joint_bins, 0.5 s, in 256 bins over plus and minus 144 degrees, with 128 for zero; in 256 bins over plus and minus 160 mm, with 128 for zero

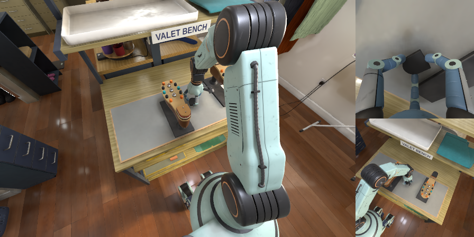R joints 14 32 100 3 40 -121, 479 -128 41, 0 0 -100, -26 97 0, 50, tips 0 -31 146, 28 17 146, -30 18 146. Torso joints 266. Base. Camera 37 181 661, 49 -22 -84, -41 -91 0

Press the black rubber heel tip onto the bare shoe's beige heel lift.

128 118 134 128 132 166 63 128 128 128 128 128 128 128 128 128 128 128 128 128
